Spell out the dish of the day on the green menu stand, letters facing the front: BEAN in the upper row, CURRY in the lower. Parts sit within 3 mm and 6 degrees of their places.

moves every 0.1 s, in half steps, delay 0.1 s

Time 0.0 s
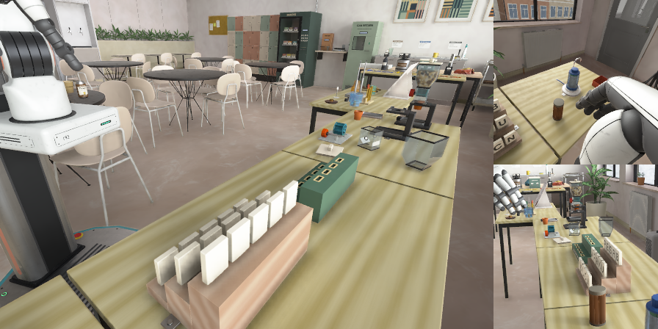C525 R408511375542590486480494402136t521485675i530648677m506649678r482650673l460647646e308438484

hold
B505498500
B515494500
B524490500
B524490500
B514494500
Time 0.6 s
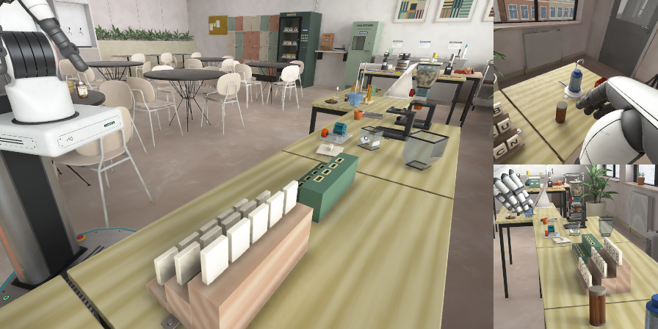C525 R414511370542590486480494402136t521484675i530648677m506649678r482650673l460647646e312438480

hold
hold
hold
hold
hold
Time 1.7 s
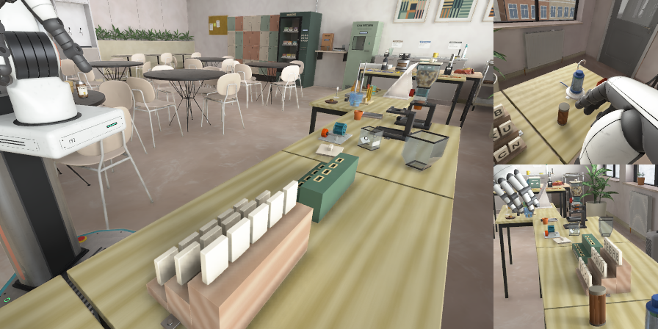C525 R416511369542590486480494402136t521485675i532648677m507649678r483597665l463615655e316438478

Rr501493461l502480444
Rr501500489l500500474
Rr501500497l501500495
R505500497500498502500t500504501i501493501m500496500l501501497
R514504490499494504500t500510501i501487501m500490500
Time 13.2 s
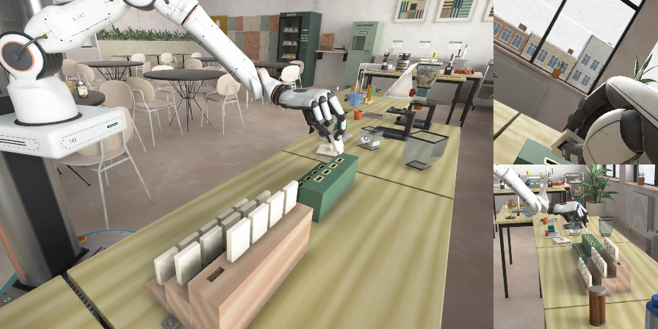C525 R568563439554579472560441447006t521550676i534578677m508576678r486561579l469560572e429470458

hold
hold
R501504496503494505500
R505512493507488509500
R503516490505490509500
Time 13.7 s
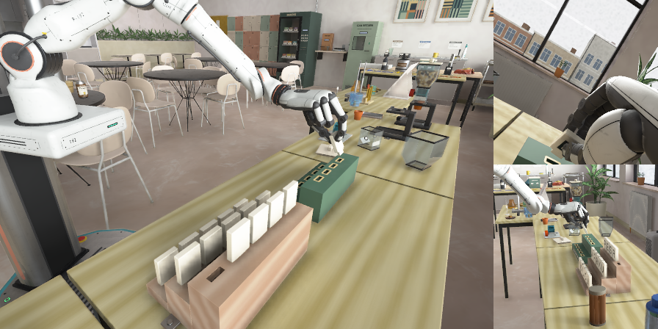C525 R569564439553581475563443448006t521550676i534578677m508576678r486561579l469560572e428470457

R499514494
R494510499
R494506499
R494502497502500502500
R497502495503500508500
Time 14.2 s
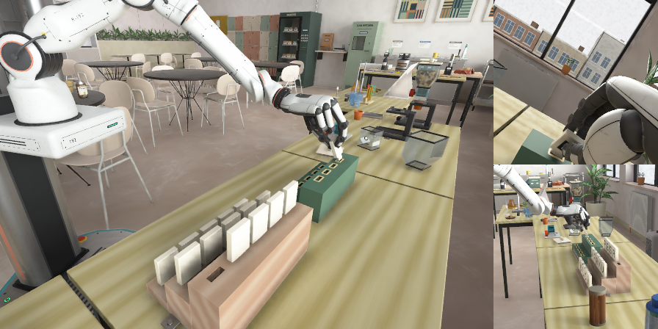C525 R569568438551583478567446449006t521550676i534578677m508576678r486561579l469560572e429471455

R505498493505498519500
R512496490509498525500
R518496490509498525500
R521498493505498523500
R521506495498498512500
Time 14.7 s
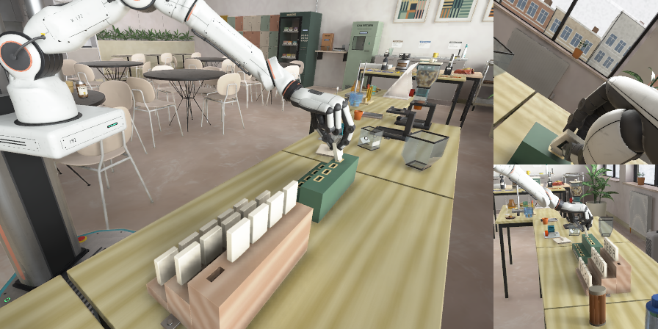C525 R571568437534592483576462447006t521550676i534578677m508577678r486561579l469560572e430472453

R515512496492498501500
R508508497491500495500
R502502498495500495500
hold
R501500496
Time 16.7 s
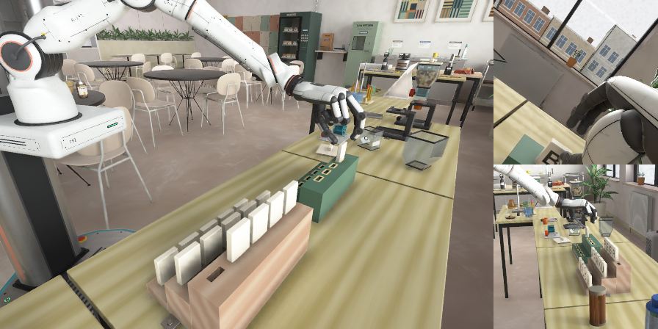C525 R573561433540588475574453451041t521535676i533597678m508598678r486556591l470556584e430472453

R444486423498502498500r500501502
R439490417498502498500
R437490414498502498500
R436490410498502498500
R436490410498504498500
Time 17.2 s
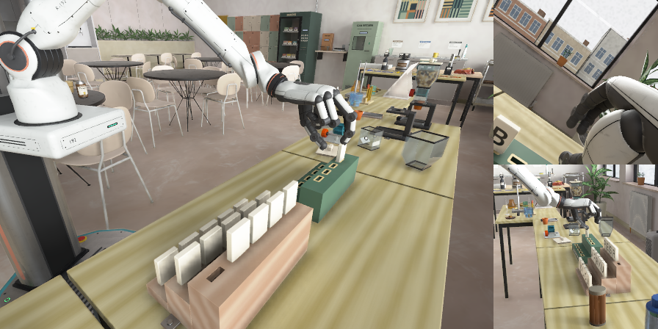C525 R557558412542587473572450452040t521536676i533597678m508598678r486557593l470556584e421458445

R436490410
R438490412498504500500
R438490412
R438490412502504502500
R438490410501504504500
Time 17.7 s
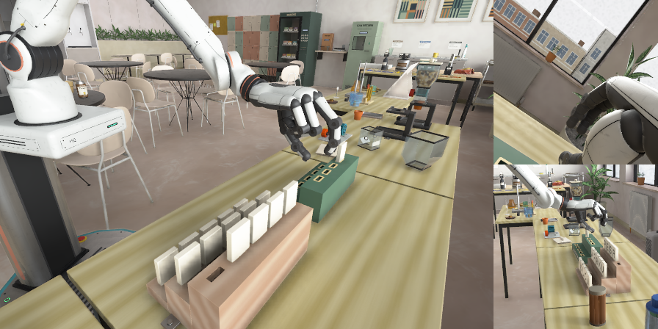C525 R540555388542586471570448451040t521536676i533597678m508598678r486557593l470556584e412449435

R438490410501504504500
R438490410501504504500
R438490412503502505500
R438492412
R443498419502502502500
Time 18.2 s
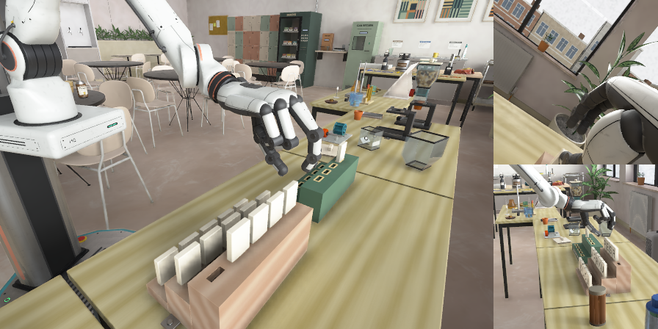C525 R525553366539588472571452448040t521536676i533597678m508598678r486557593l470556584e403444425

R451508434
R468516457
R481524477
R493520493
hold
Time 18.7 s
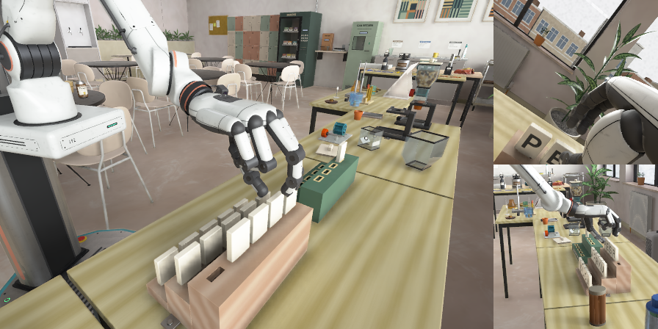C525 R514558350538588472571453447040t521536676i533597678m508598678r486557593l470556584e399443418

R498498500
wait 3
R500498502
R499498504
hold
hold
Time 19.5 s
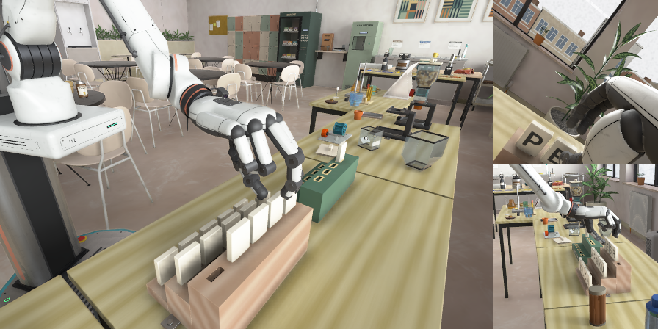C525 R514558350538588472571453447040t521536676i533597678m508598678r486557593l470556584e400444418

R498500502m501500500
R498512502t500504500i500495500m501495500
R500522502
R500526502t500504500i500495500m500495500
R500520500t500503500i500495500m500495500
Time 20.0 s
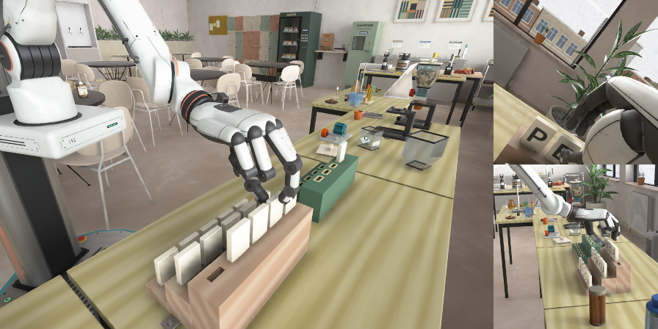C525 R515562351538588472571453447032t521539676i533592678m509593678r486557593l470556584e401445417

R498512500t500503500i500495500m500495500
R498506500t500504500i500495500m500495500
Rt500504500i500495500m500495500
R500498498t500504500i500495500m500495500
Rt500504500i500495500m500495500
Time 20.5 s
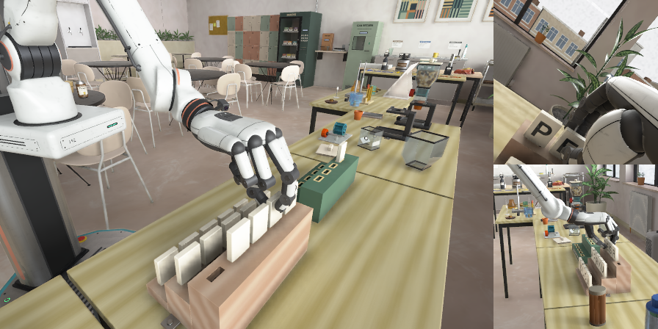C525 R515564351538588472571453447019t522544676i533584678m509585678r486557593l470556584e403447416

R500498500t500504500i500494500m500495500
R500496500t500504500i500494500m500495500
R500498500t500499500i500499500m500495500
Rt501510497i499495498m499496498r500500499l500500499
Rt502522493i498490496m499492495r500500496l500500496
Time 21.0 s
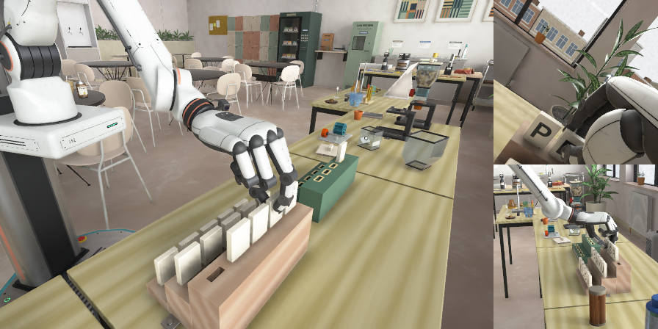C525 R515564350538588472571453447012t521546677i534579679m509579679r486557593l470556584e403447416

Rt503530489i497486494m499489493r500500496l501500496
Rr500500496l501501496
Ri497486495m499488494r500500496l501501496
Rt503528490r500501496
R500492498r500501496l500501497
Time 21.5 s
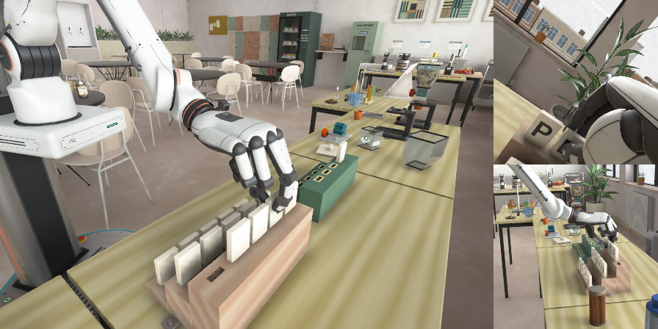C525 R515565351537589472571453447008t522549676i534578678m509578677r486557587l470557578e403447416

R500476500r500501496l500501497
R498454502
R487432508r499501497l500501497
R477422519
R477428531498500498500m499489495r499502498l500501498
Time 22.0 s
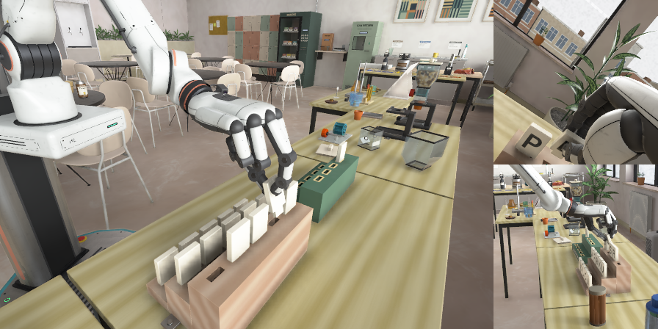C525 R514556351538588472571453447006t521550676i534577678m509578677r486558582l469558574e399443419

R488442543499500496500
R512462560499500496500
R532478575499500494500r500502499
R546500585501500494500
R554510586499500492500
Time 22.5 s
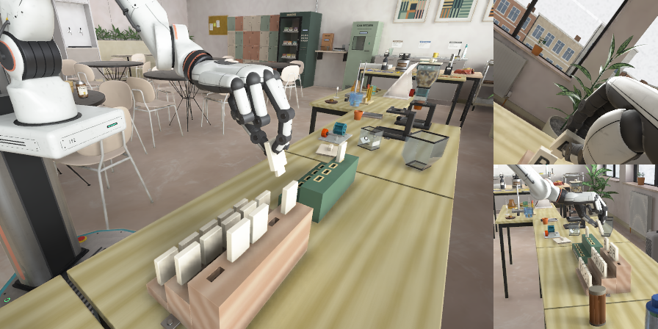C525 R516543367542586471568449447006t521550676i534577678m509578677r486561580l469559572e392436428

R559516585499500492500
R559516583501500492500
R559516581501500492500
R559516581503498494500
R561516581503498496500
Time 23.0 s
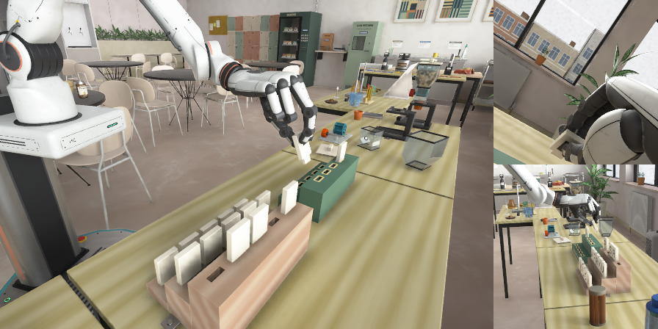C525 R533548390547583471564445447006t521550676i534577678m509578677r486561579l469559572e403441435

R561516581503500496500
R559516581505500497500
R559516581505498497500
R559518579504498499500
R558520577
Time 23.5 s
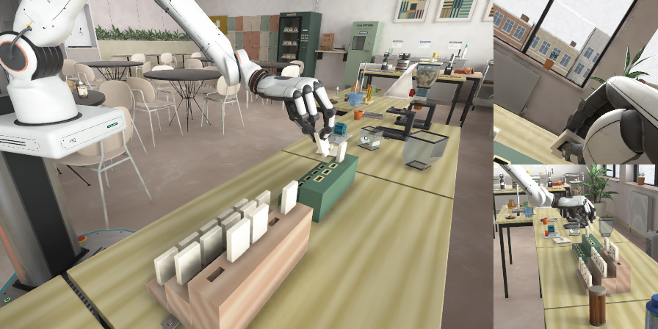C525 R551553413549583474563446445006t521550676i534577678m509578677r486561579l469559572e415451444

R551522568502500498500
R541526556
R522528531
R508528513
R500516500
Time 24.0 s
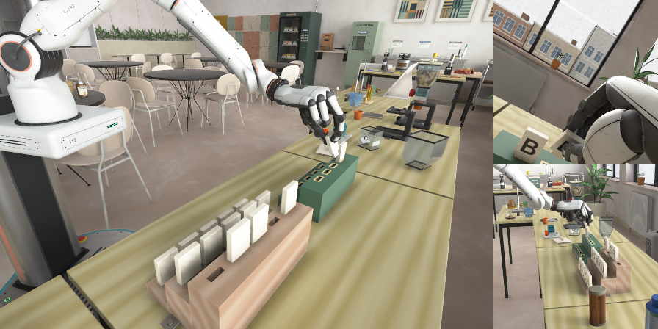C525 R562561428549584475563446444006t521549676i534577678m509578677r486561579l469559572e424462451

hold
hold
Rm499490496
hold
hold
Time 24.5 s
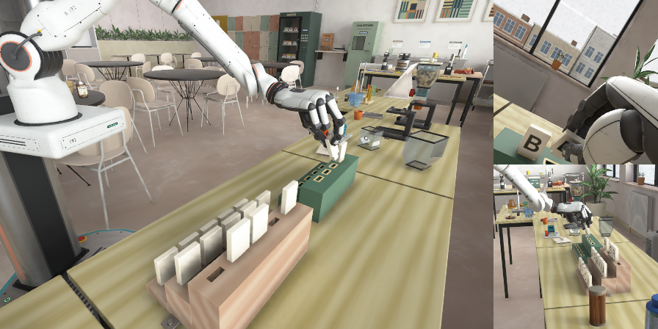C525 R562562428549583475563446444006t521550676i534577678m509578677r486561579l469559572e425464452

R499496496
hold
hold
hold
R494508499501500496500
R490520501499500494500
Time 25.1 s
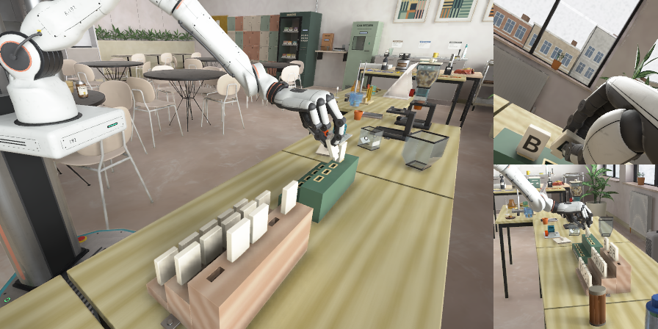C525 R562562427549583475563446444006t521550676i534577678m509578677r486561579l469559572e425464451

R492524501
R496516499
R496510499
R492506499
R492502497502500502500
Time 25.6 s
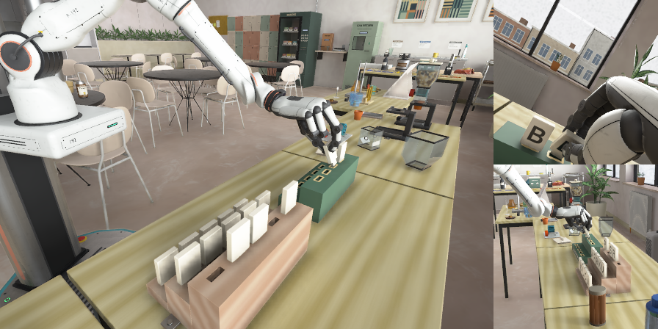C525 R561567428552582475562444444006t521550676i534577678m509578677r486561579l469559572e427466452

R497500493503500508500
R507498491505498521500
R516498490508498529500
R521498491508498527500
R521502493505496523500
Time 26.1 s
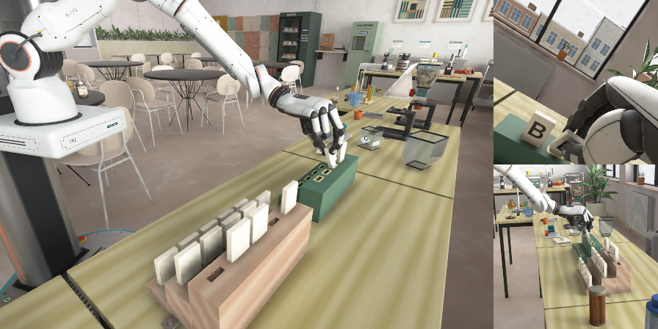C525 R562568426540589478569455443006t522550676i534577678m509578678r486561579l469559572e427466450

R519508495496498514500
R515512496490500503500t502527490i497486494
R508506499
hold
hold
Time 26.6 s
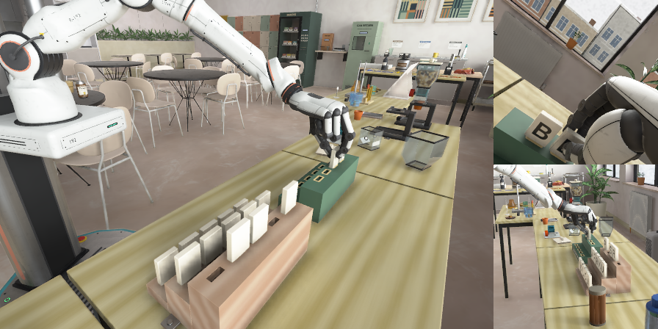C525 R566570426530593477574463444007t521551675i534579679m509579678r486561579l469559572e430472450

R501502496497498495500t501514496i498491497m500493497
R498500498497498493500t500501500i500499500m500499500
R498500498497500493500t500499500i500501500m500501500
R498500498495500493500t500499500i500501500m500501500
R498500500495500493500t500499499i500502499m500502499
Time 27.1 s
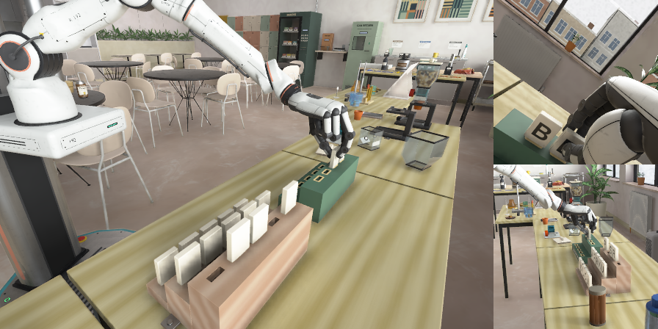C525 R566570426532592476573460445010t521549676i534580679m509580679r486561579l469559572e430472450

R496498499495500491500t500499499i500502499m500502499
R496496499495500493500t500492500i500508499m500510499r500499502l500499502
R496492499497500495500t500485501i499516500m500514500r500497509l501497508
R498476500t500486501m500512500r500498506l500499506
R496458497t500494501i500507500r500496506l500499503
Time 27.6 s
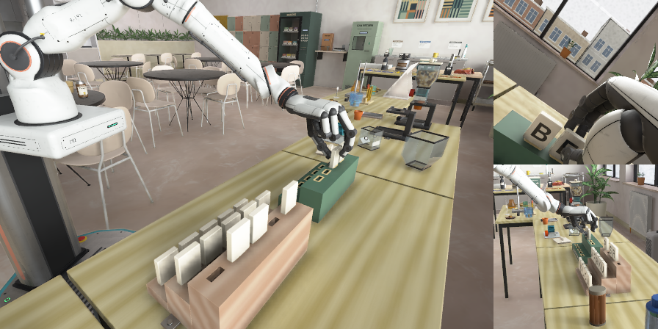C525 R566570425537589472571454447024t521543676i534587678m509588678r486560581l469558573e430472451

R489452490t500501500i500501500r500498505l501498504
R477462479500500500500t500503500r500498504l502498504
R458474458498500498500r500500503l501499504
R442486441r500501502
R427494429498500498500r500501502l500500502
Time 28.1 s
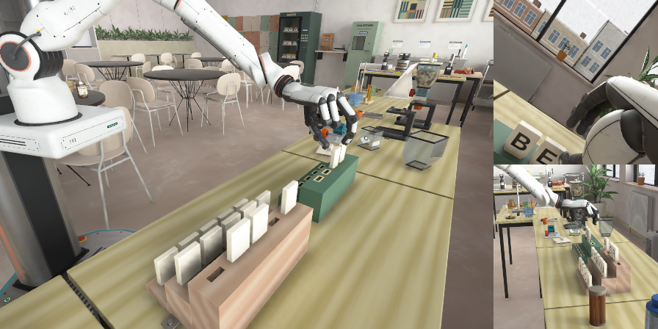C525 R562560421538588471570452447041t521535676i534597678m509597678r486556592l470555583e425463449

R422496426497500495500
R420498424
R420498422
R420498420500500500500
R420498422
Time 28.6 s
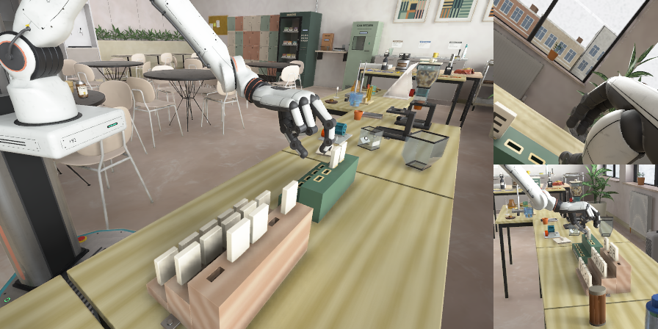C525 R542559401541586470569449449040t521535676i534597678m509597678r486557594l470555584e414450440

R422498422502502502500
R424498423503502505500
R424502423505502507500
R426508427
R438518439501500504500
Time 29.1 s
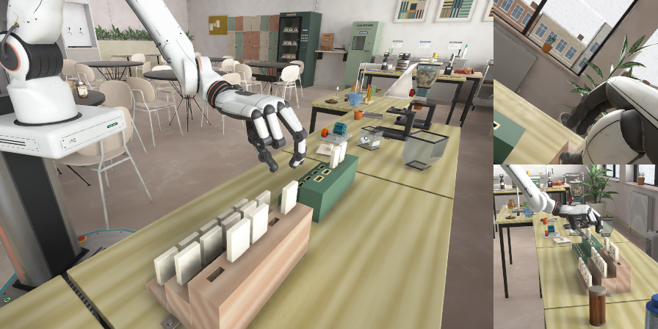C525 R520560380539588471570452448040t521535676i534597678m509597678r486557594l470555584e403442431

R454530455
R475538476
R489536492
R496520499
R498504500
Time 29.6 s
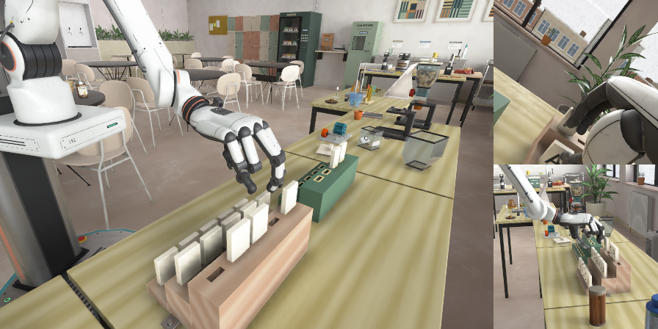C525 R510567370538588472571453448040t521535676i534597678m509597678r486557594l470555584e403444424

hold
hold
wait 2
R499500504
hold
hold
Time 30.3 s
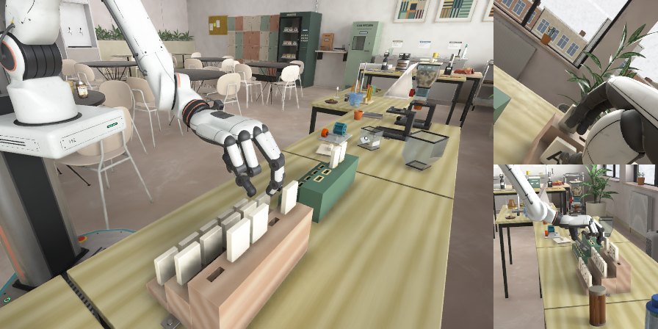C525 R510569370537588472571453447040t521535676i534597678m509597678r486557594l470555584e403444424

hold
R500512500t500505500i500494500m500495500
R500526498
R500530498t500504500i500494500m500495500
R500520500t500504500i500494500m500495500
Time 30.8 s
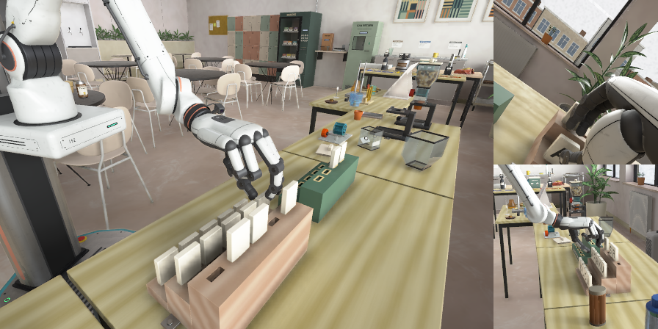C525 R510571370537589472571454447034t521538676i534594678m509594678r486557594l470555584e406446423

R498512500i500494500m500495500
R498504500500502500500t500504500i500494500m500495500
R498500500t500504500i500494500m500495500
R500498500t500504500i500494500m500495500
R500498498t500504500i500494500m500495500
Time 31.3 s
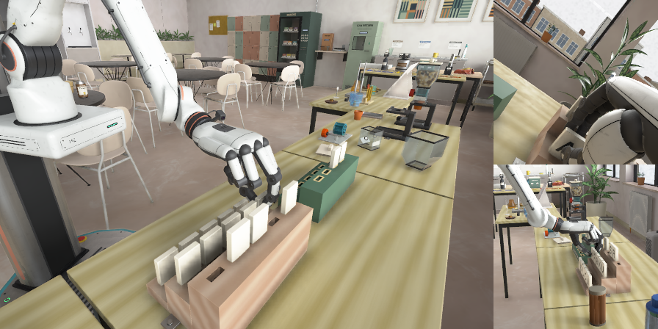C525 R511576370537589472571454447020t521544676i534584678m509586678r486557594l470555584e408448423

Rt500504500i500493499m500495500
Rt500499500i500499499m500495500
R500500500t500506498i499496498m500498498
Rt501518494i498491497m499494496r500501497l501501497
Rt503528490i497487495m499490494r500500496l501501496
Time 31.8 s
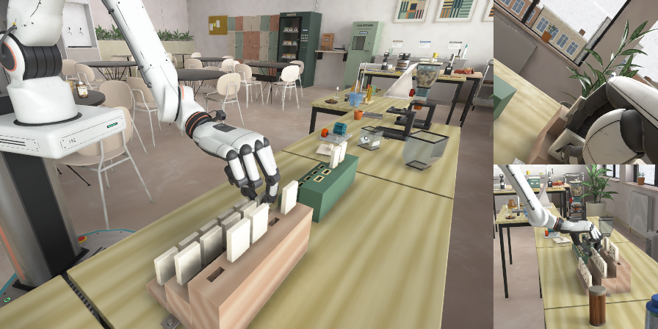C525 R511576370537589472571454447012t521546677i534578678m509580678r486557594l470555584e408448423

Rt503529490i497485494m499488494r500500496
Rr500500496l501501496
Rr500500496
Ri496486495r500501496l500501497
R500494498r500501496l500501497
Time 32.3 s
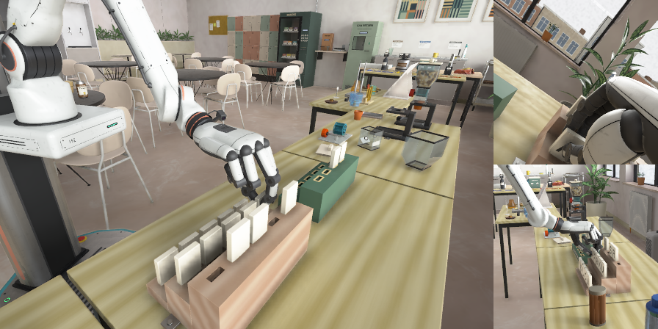C525 R511576370536589472571454447008t521549676i535577678m509579677r486557587l470557578e408448423

R500476498
R500454498r499501496l500501497
R502440500
R507442507500500498500t504528490i497485494r499501497l500501498
R520456527501500496500
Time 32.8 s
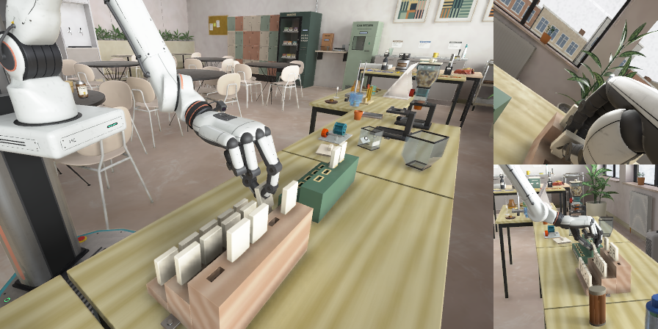C525 R511568370537589472571454447006t521550676i533577678m508578676r486558581l469559574e404444424

R538470546499500494500m500489496r500502499l500501499
R554480562497500492500
R564486574499500490500
R567488580501500490500
R568486578501500490500
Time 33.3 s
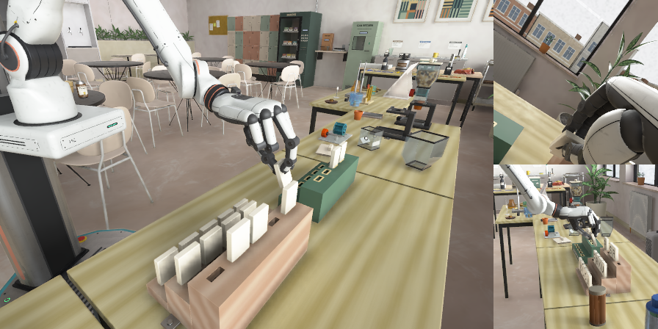C525 R523561383542586472568450447006t521549676i534576678m510578677r486560580l469560572e406444431

R568486578505500493500
R570488579507498495500
R570490577507498497500
R568492574506500499500
R557496567506500499500
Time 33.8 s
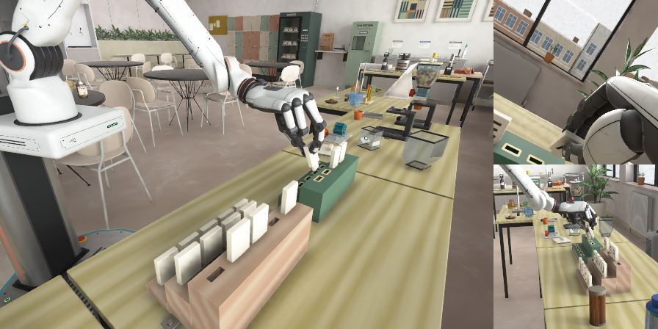C525 R543558405546585476565449444006t521549676i534576678m510578677r486560580l469560572e414450441

R543506553
R526516530
R512522514
R502514502
hold
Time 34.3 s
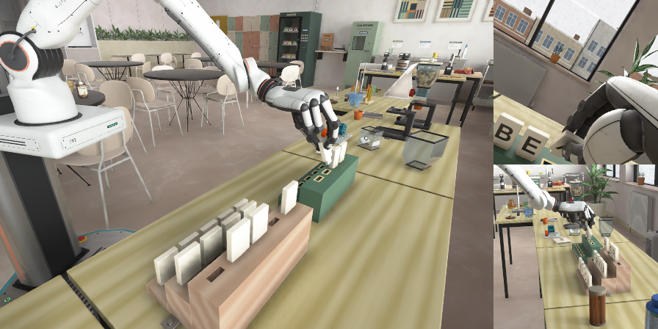C525 R554561417546586478565450443006t521549676i534576678m510578677r486560580l469560572e421457446

R496496497500498500500
hold
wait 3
R498496498
hold
R496496497
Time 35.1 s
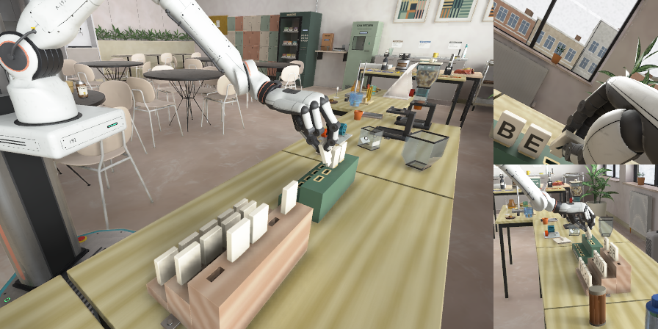C525 R554562417546586478566450443006t521549676i534576678m510578677r486560580l469560572e421458446

hold
hold
hold
R494510501501506494500
R492520501499512490500
R494524501
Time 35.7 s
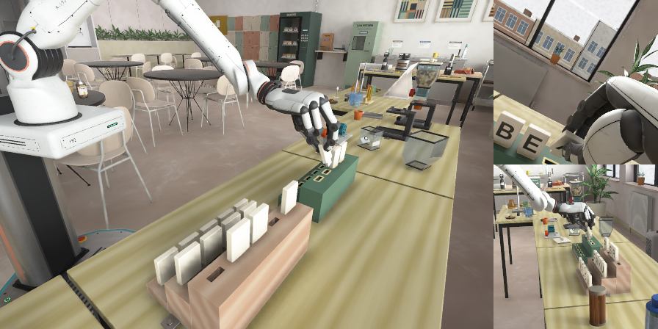C525 R554563417547585478564449442006t521549676i534576678m510578677r486560580l469560572e421458446

R496518499
R494510499
R492506499
R494504497499500504500t505529490r500501499
R497502493503500508500
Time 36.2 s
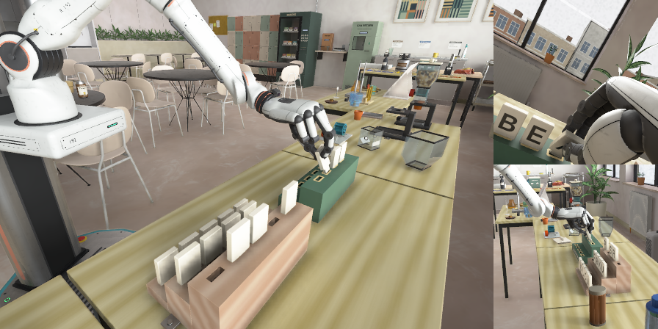C525 R553568417549584475560447440006t521549676i534576678m510578677r486560580l469560572e423461447

R505498493505498519500
R514496490508498527500
R521498491508498527500
R523502493503498523500
R519508495494498511500
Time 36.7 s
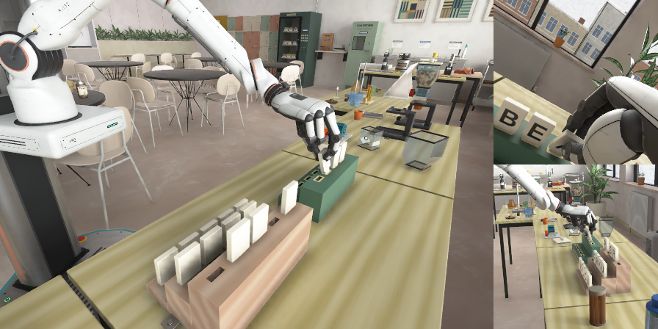C525 R555568415533592480569462439006t522550676i534576678m510578677r486561579l469560572e424462445

R514512498488498502500
R508508499488500496500
hold
hold
R501502496497500495500t503523492i496486495m498489495
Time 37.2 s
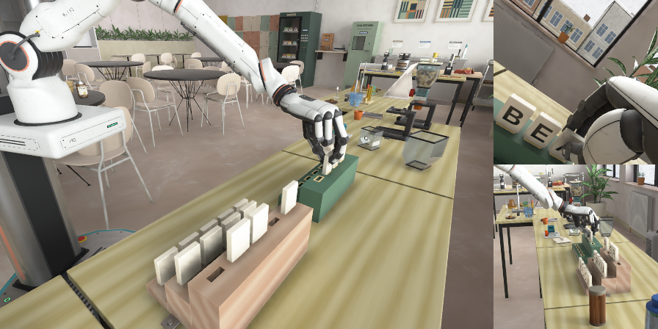C525 R558570415528593475571462441007t522551676i534578679m510580678r486561579l469560572e427466446

Rt501510497i498494498m499495498
R501502496495500493500t500499500i501500500m501500500
R499502496495500491500i501501500m501501500
R498500498495500493500t500499500i500501499m500501499
R496498499495500493500t501499499i499502499m500502499
